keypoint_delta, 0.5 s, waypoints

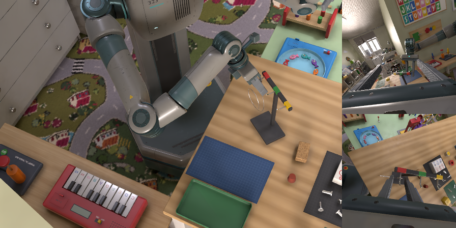R 146 1389 914, 42 91 -2, 42 -21 -88, 39. L 294 1175 1089, -58 7 -81, -78 24 57, 128. Camera 1597, -10 86 51, 99 11 0

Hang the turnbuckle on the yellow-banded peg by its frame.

R500500500517492466485508534 L500500500501500500501500500
